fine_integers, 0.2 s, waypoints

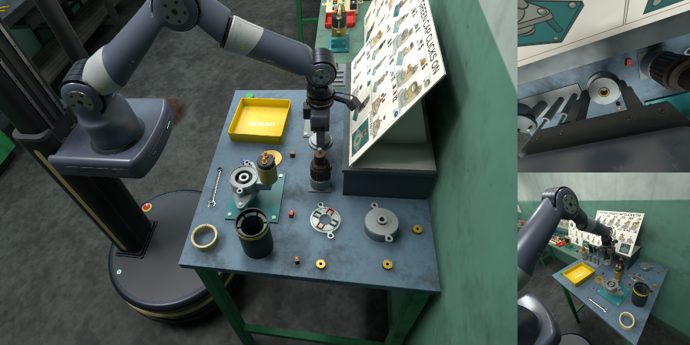R 649 56 68, 0 -1 -100, 1 -100 1, 56. Base. Camera 705 -661 793, -22 61 -76, 97 17 -14
64903,5631,6812,31300,209,-30,5554,0,0,0

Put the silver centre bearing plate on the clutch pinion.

64199,4904,11731,31298,211,-41,4903,43,-41,-2
